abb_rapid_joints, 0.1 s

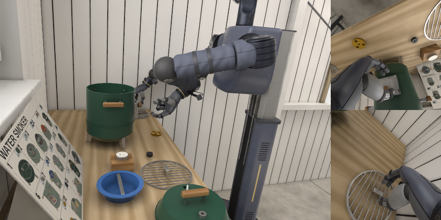R joints -1 56 -9 100 54 -51 2, 492 -406 811, 0 1 -100, 98 20 0, 34, tips 15 22 124, 23 72 125, 6 72 125, -10 40 66, -21 39 60. L joints 75 -6 -117 114 32 -115 -26, 401 -5 921, 91 41 -3, -6 20 98, 44, tips 15 -17 124, 24 -76 125, 7 -76 125, -10 -40 63, -22 -40 57. Torso joints 717. Base. Camera 474 1062 1251, -11 -95 -30, -99 9 8
T_ROB_R: MoveAbsJ [-0.6,56.0,-8.9,100.1,53.7,-50.7,2.5], vmax, fine, tool0;
T_ROB_R: g_MoveTo 34.2;
T_ROB_R: Set_thumb [14.8,22.4,124.4];
T_ROB_R: Set_index [23.3,71.6,125.4];
T_ROB_R: Set_middle [5.8,71.6,125.1];
T_ROB_R: Set_ring [-9.8,40.3,65.9];
T_ROB_R: Set_little [-21.5,39.2,59.8];
T_ROB_L: MoveAbsJ [75.3,-5.8,-116.8,113.5,32.4,-115.1,-26.2], vmax, fine, tool0;
T_ROB_L: g_MoveTo 43.7;
T_ROB_L: Set_thumb [15.4,-17.5,124.4];
T_ROB_L: Set_index [23.8,-76.0,125.2];
T_ROB_L: Set_middle [6.6,-76.3,125.2];
T_ROB_L: Set_ring [-9.8,-40.3,63.5];
T_ROB_L: Set_little [-21.8,-39.9,56.6];
Set_torso [716.9];
Set_base [0.0,0.0,0.0];

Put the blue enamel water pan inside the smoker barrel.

T_ROB_R: MoveAbsJ [-0.6,56.0,-8.9,100.2,53.7,-50.7,2.5], vmax, fine, tool0;
T_ROB_R: g_MoveTo 34.6;
T_ROB_R: Set_thumb [14.6,21.8,124.4];
T_ROB_R: Set_index [23.3,71.7,125.4];
T_ROB_R: Set_middle [5.8,71.8,125.1];
T_ROB_R: Set_ring [-9.9,39.7,65.7];
T_ROB_R: Set_little [-20.5,39.2,59.4];
T_ROB_L: MoveAbsJ [75.0,-0.1,-117.1,116.7,31.6,-115.0,-10.4], vmax, fine, tool0;
T_ROB_L: g_MoveTo 44.0;
T_ROB_L: Set_thumb [15.5,-17.7,124.4];
T_ROB_L: Set_index [23.6,-76.5,125.1];
T_ROB_L: Set_middle [6.6,-76.2,125.2];
T_ROB_L: Set_ring [-9.8,-40.2,64.9];
T_ROB_L: Set_little [-21.6,-40.0,58.2];
